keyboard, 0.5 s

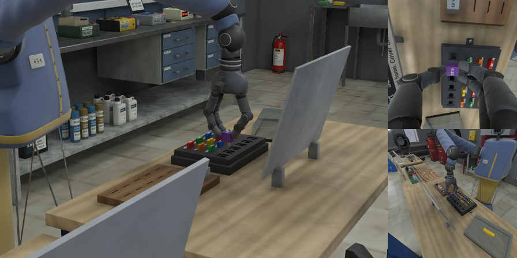R 101 508 1780, -2 100 0, -86 -2 51, 25, tips 0 -25 176, 15 23 178, -15 23 178. Base. Camera 624, 0 27 96, 100 -1 0

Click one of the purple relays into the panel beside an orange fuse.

> d63 f2 w113 x15
